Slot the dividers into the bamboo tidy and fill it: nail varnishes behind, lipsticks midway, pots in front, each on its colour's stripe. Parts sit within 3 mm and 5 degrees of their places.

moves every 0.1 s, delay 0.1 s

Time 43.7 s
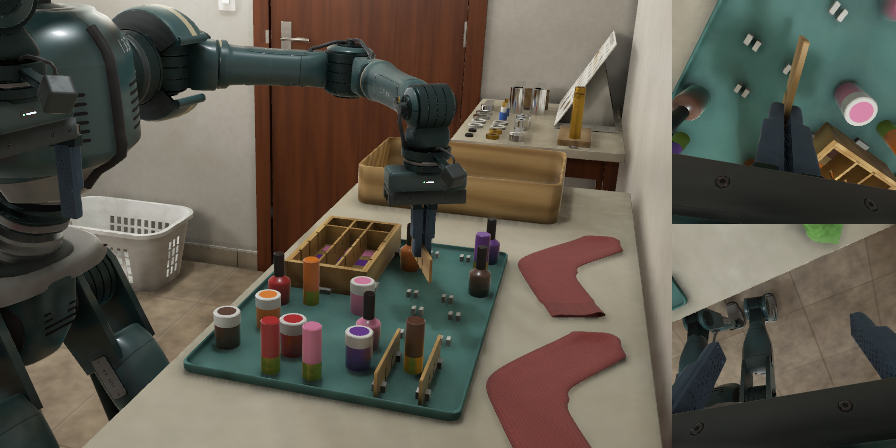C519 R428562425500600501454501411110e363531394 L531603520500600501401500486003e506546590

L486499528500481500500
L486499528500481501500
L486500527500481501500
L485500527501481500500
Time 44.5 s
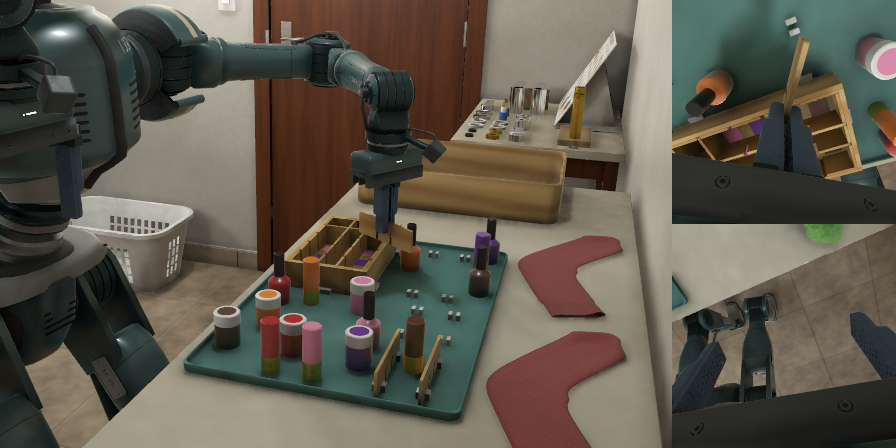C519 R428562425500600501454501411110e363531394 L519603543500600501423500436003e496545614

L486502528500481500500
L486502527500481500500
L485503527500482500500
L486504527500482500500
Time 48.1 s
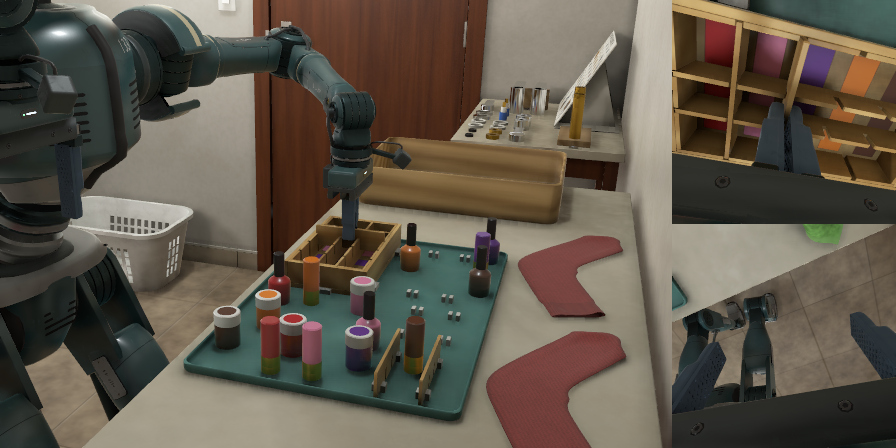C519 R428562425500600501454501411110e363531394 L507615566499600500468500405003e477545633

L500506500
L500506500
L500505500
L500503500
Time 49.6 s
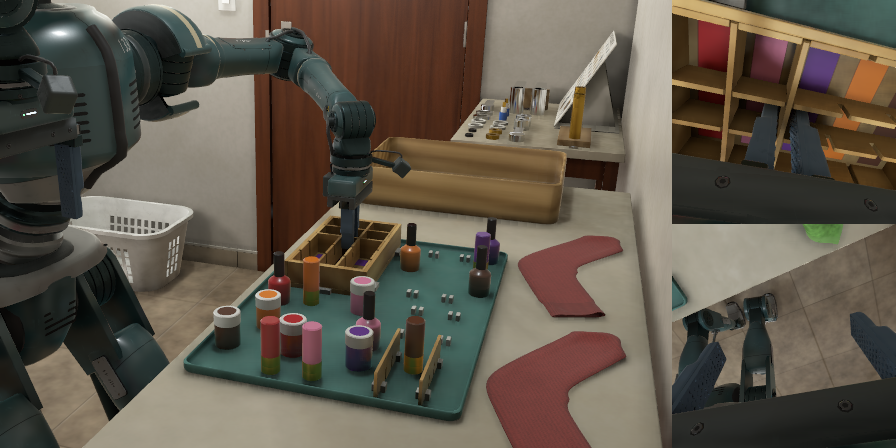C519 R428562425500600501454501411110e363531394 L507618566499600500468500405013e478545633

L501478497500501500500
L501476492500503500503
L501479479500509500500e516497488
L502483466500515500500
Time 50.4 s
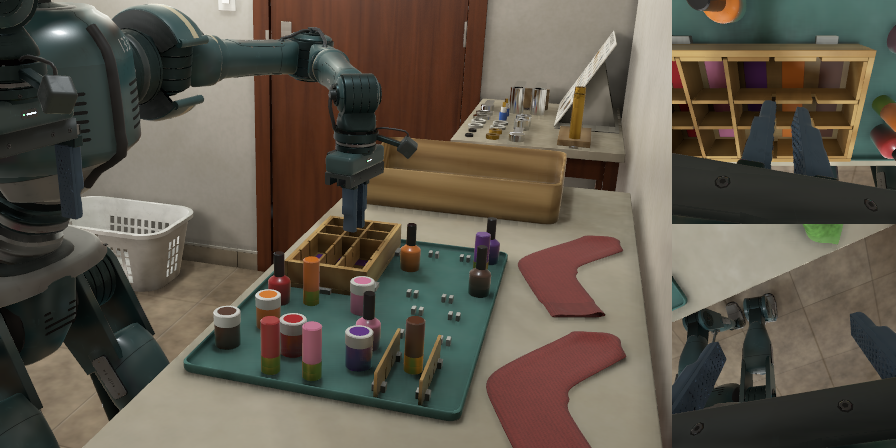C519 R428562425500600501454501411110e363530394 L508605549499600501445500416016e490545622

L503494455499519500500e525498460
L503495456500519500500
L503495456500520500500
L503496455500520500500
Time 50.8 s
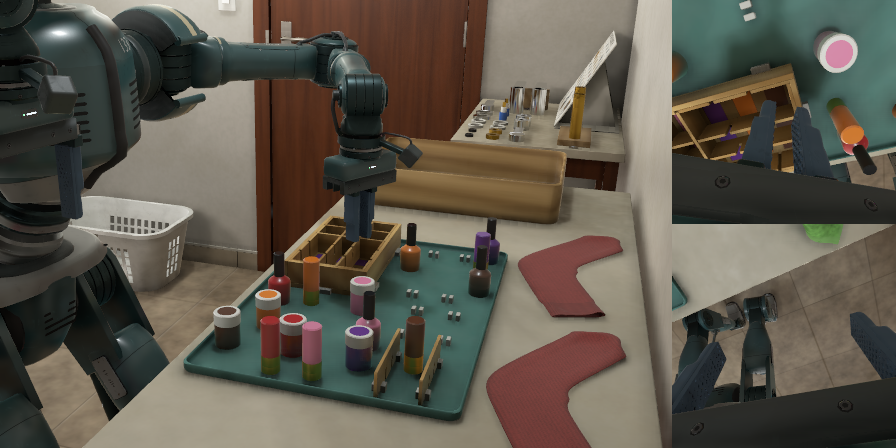C519 R428562425500600501454501411110e363530394 L510602528499600501422500437016e503545600

L504497455500519499500
L504498456500519499500
L503499456499519500500
L503500456499519500500
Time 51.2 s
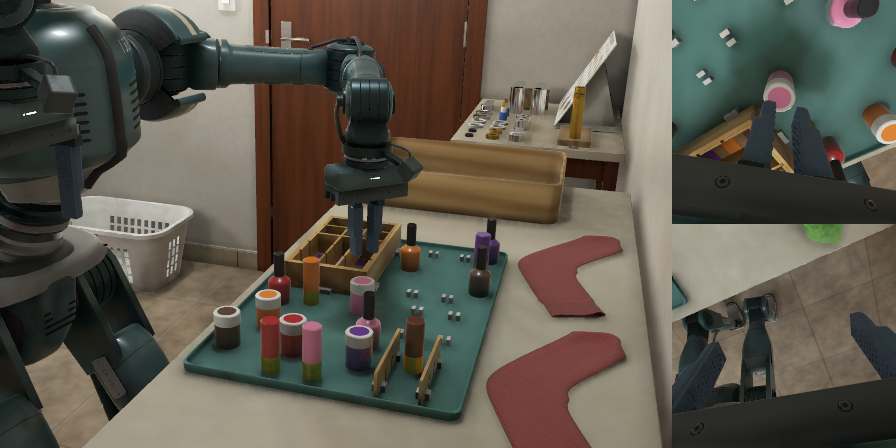C519 R428562425500600501454501411110e363530394 L511601512499600501409500459016e507545586

L503501456500519500500
L503501456500520499500
L503503456499520499500
L504504456499519500500
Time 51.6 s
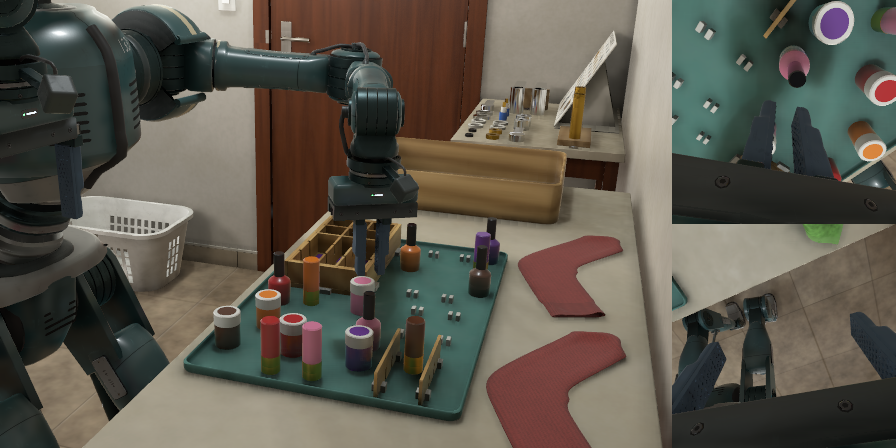C519 R428562425500600501454501411110e363530394 L513601491499600501401500490016e508546563

L504507456500519500500
L503510456500519500500
L502516458500519499500
L503520462500517499500
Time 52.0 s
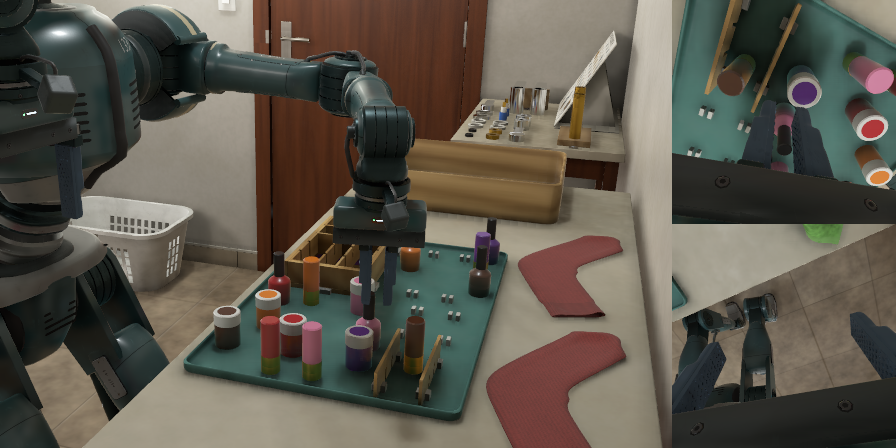C519 R428562425500600501454501411110e363530394 L514605473499600501401499517016e503547544

L502520474499511500500
L502517487499506500500
L502511496
hold
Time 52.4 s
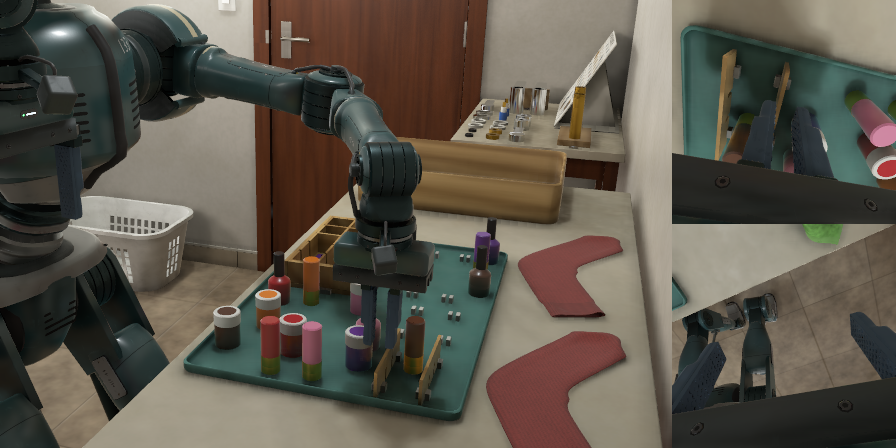C519 R428562425500600501454501411110e363530394 L515612463499600501405499531016e499551536

hold
hold
hold
L500505500
L501510500
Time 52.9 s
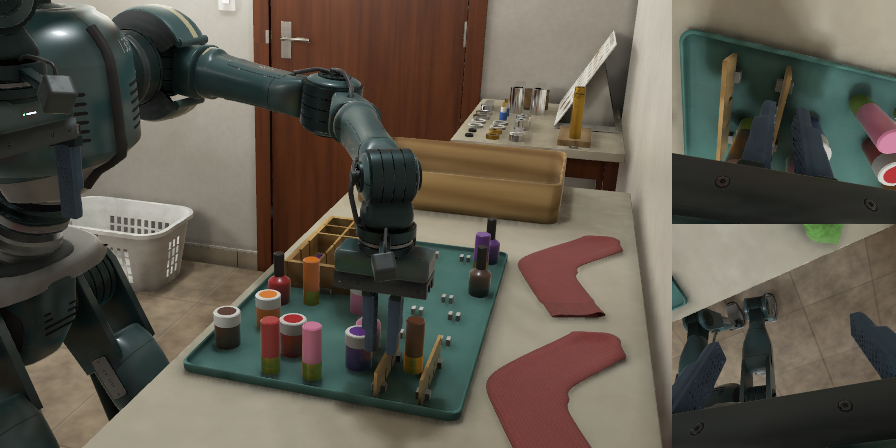C519 R428562425500600501454501411110e363530394 L515613463499600501405499531016e499551536

L501518500
L501521500500500499484
L500517500
L500508500
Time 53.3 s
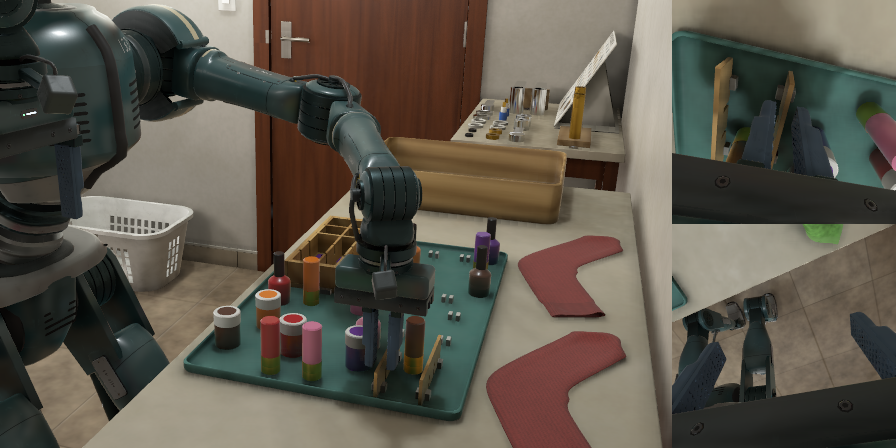C519 R428562425500600501454501411110e363531394 L515619463500600501405499531016e498554535

L500502500
hold
hold
L500494500
L500485500
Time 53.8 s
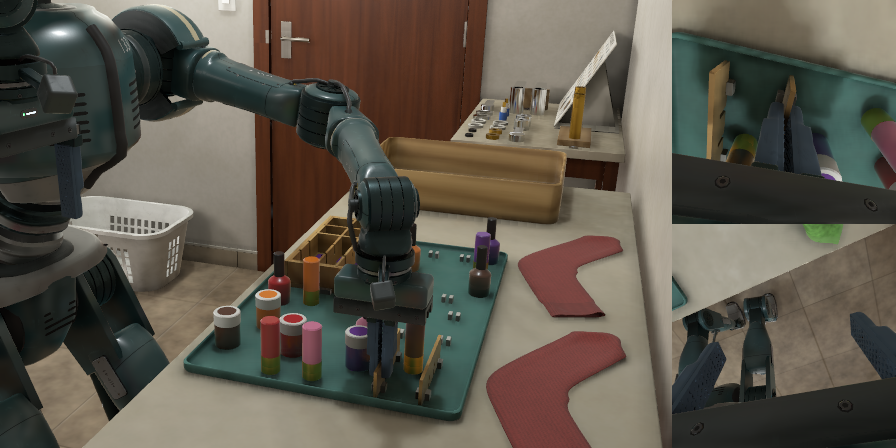C519 R428562425500600501454501411110e363531394 L515621463500600501405500531004e498554535

L500468500
L499457501500499501500
L499456507501496501500
L499464515501493500500
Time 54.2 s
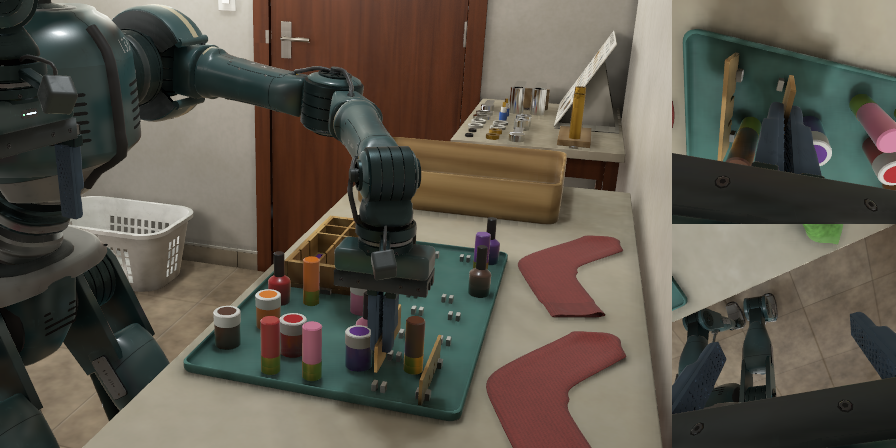C519 R428562425500600501454501411110e363531394 L515609463500600500405500531004e500549536

L500474526500488500500
L499482534500483500500
L499489538500481500500
L498493538500481501500
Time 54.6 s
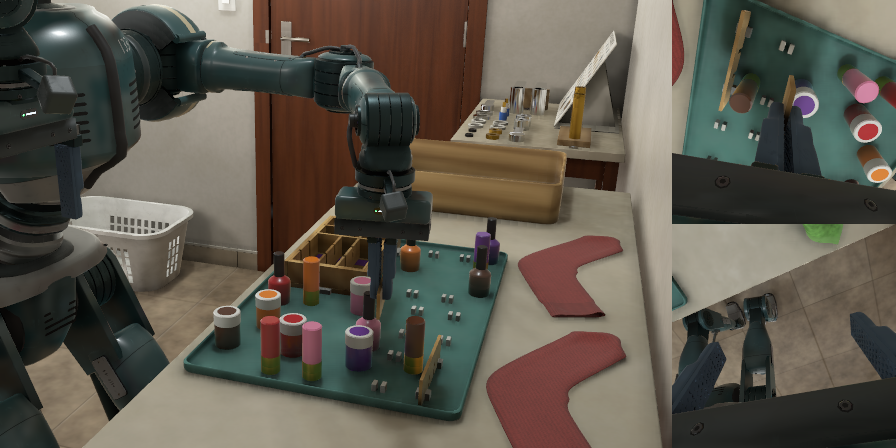C519 R428562425500600501454501411110e363531394 L515597475500600501401500511004e506543551

L498496538500481501500
L498498538501481501500
L498500538501481500500
L498501538500481500500
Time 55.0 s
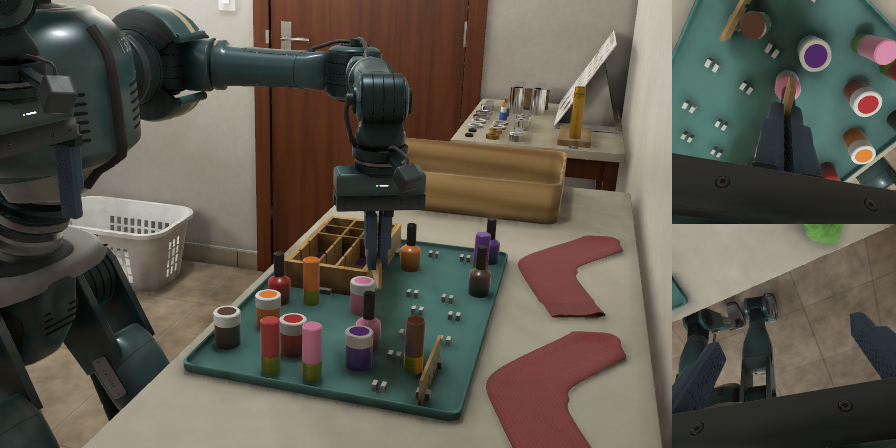C519 R428562425500600501454501411110e363531394 L514595491500600501401500484004e508543567

L498502539500481500500
L499503539500481501500
L499504538501481501500
L499504538501481500500e494498537
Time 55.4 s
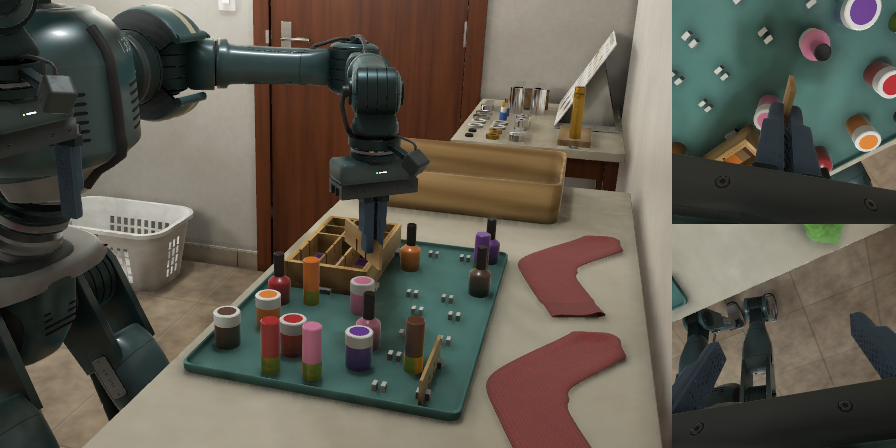C519 R428562425500600501454501411110e363531394 L513596507500600501410500457004e507544584

L498504538500481500500
L498505538500481500500
L498506538500481500500
L499506538501481500500
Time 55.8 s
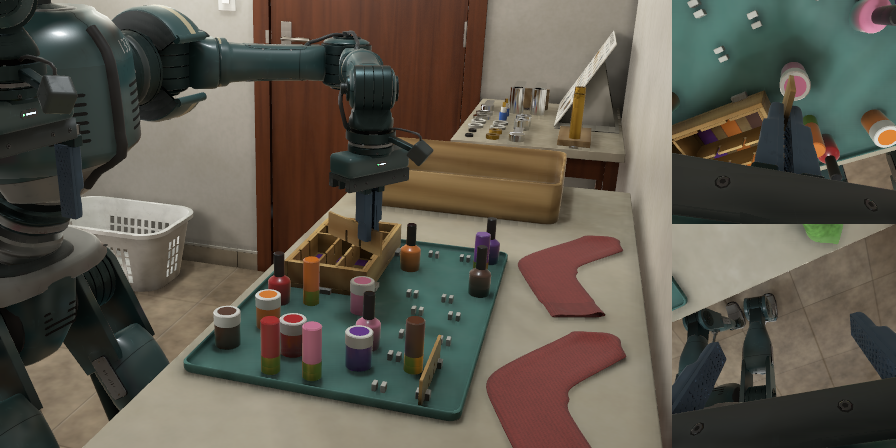C519 R428562425500600501454501411110e363531394 L512598523500600501425500434004e503544599

L499507538500481500500
L499508538500481500500
L499509538500481500500
L499509538501481501500
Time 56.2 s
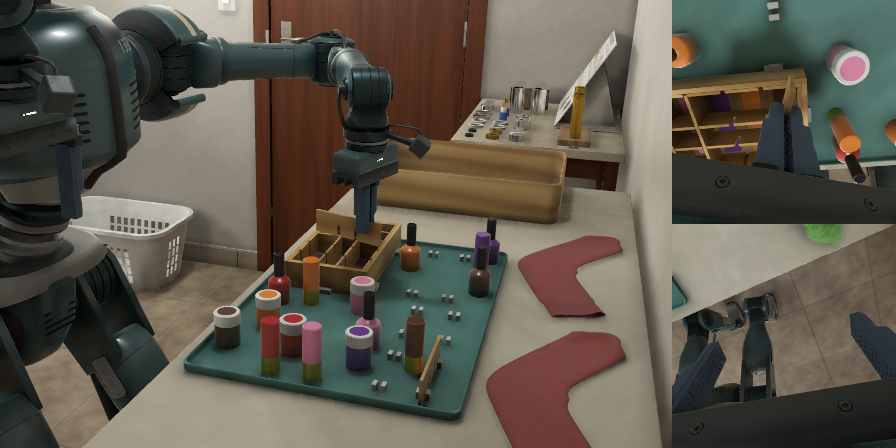C519 R428562425500600501454501411110e363531394 L512601537500600501443501418004e498545610

L498510535501483501500
L499511529500486500500
L499513518500491499500
L500512508
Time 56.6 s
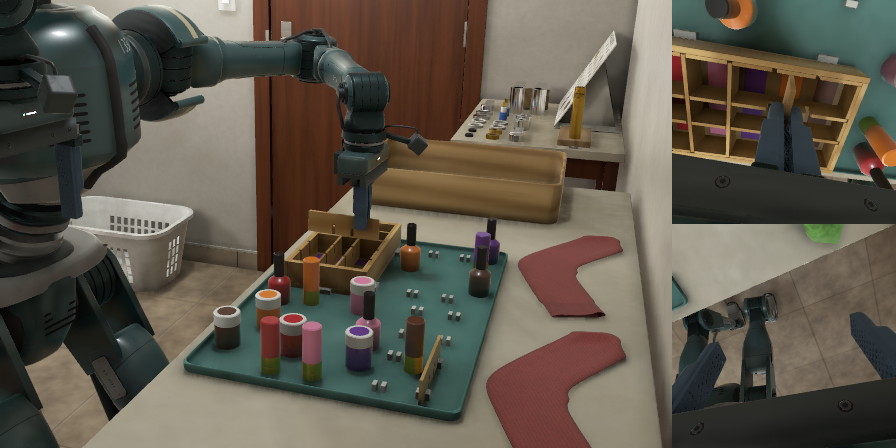C519 R428562425500600501454501411110e363531394 L511606552499600501467501406004e488545624

L500508502501499500500
hold
hold
hold
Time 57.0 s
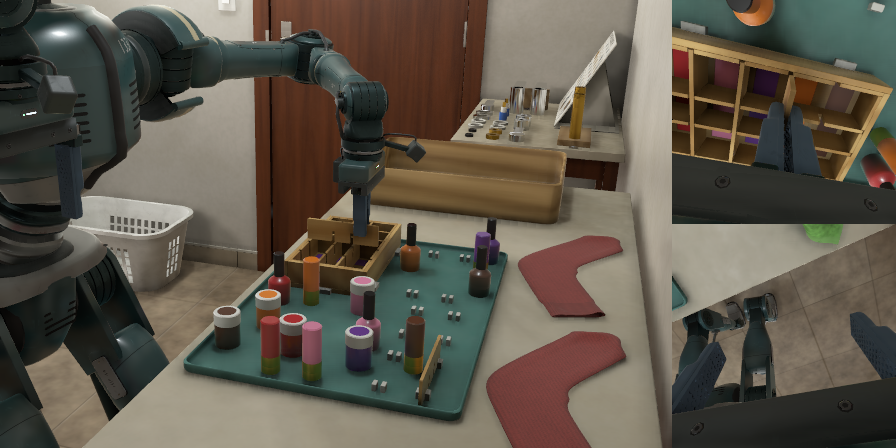C519 R428562425500600501454501411110e363531394 L511608553500600502469502405004e488546624

hold
L500501500499500500500
L500502500
L500502500499500501500
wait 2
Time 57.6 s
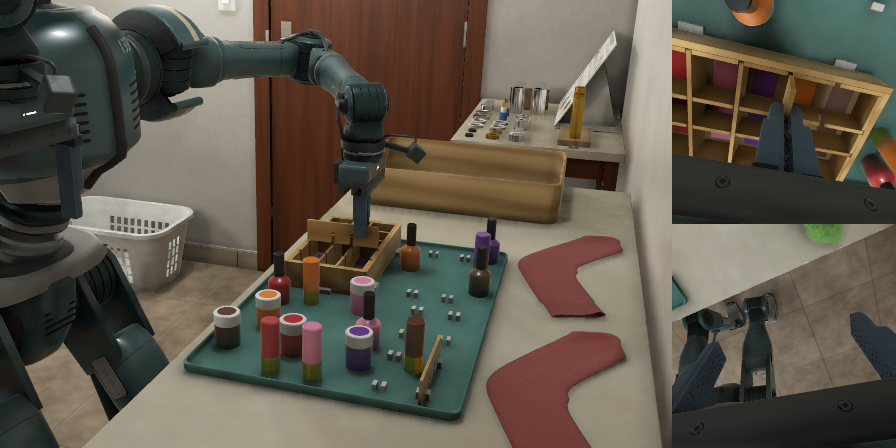C519 R428562425500600501454501411110e363531394 L511609553499600500469500405004e488546624

hold
L500499501500500499500
L500499501499500499500
hold
hold
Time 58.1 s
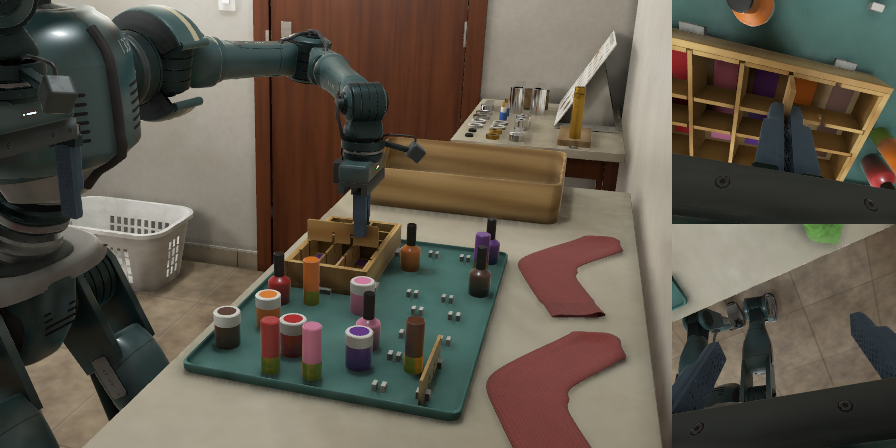C519 R428562425500600501454501411110e363531394 L511609554500600500469500405004e487546625

L500502500
L500504500
L500506500
L500506500
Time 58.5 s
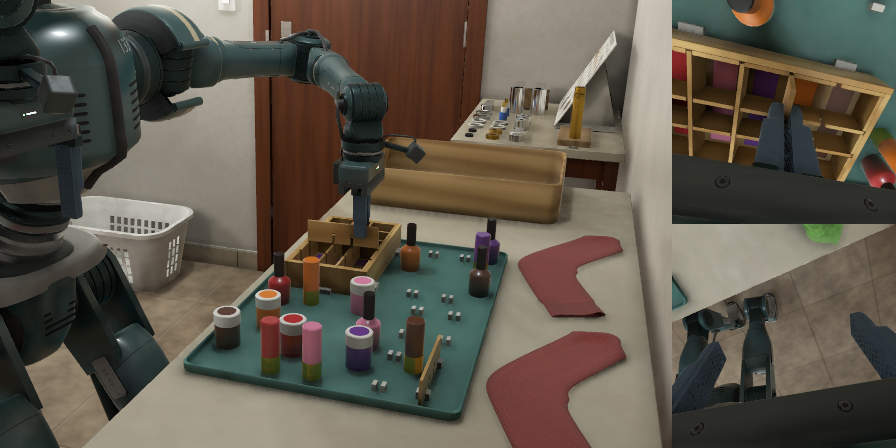C519 R428562425500600501454501411110e363531394 L511609554500600500469499405004e487546625

L500507500
L500506500
L500506500
L500506500
